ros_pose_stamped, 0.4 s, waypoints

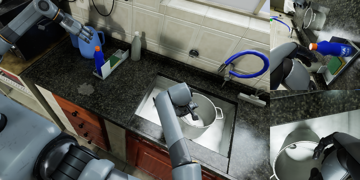R 527 -455 994, 64 -59 -49, -19 50 -85, 8, tips 17 29 107, 25 63 109, 6 44 75, -13 40 67. L 613 211 1099, 53 2 -85, 5 100 5, 74, tips 16 -1 124, 28 -92 125, 6 -92 125, -17 -92 121. Camera 51 -378 1654, 55 25 -80, 46 -89 4
right_pose: {position: {x: 0.5271, y: -0.4552, z: 0.9936}, orientation: {x: -0.248, y: 0.826, z: -0.435, w: 0.258}}
right_gripper: {position: 0.0075}
right_thumb: {thumb_x: 0.0169, thumb_y: 0.0294, thumb_z: 0.1075}
right_index: {index_x: 0.0254, index_y: 0.0628, index_z: 0.1092}
right_middle: {middle_x: 0.0056, middle_y: 0.0440, middle_z: 0.0745}
right_ring: {ring_x: -0.0131, ring_y: 0.0402, ring_z: 0.0666}
left_pose: {position: {x: 0.6128, y: 0.2112, z: 1.0988}, orientation: {x: 0.030, y: 0.960, z: 0.020, w: 0.277}}
left_gripper: {position: 0.0741}
left_thumb: {thumb_x: 0.0165, thumb_y: -0.0014, thumb_z: 0.1239}
left_index: {index_x: 0.0277, index_y: -0.0918, index_z: 0.1252}
left_middle: {middle_x: 0.0056, middle_y: -0.0921, middle_z: 0.1247}
left_ring: {ring_x: -0.0166, ring_y: -0.0920, ring_z: 0.1214}

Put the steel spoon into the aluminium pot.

finished: true
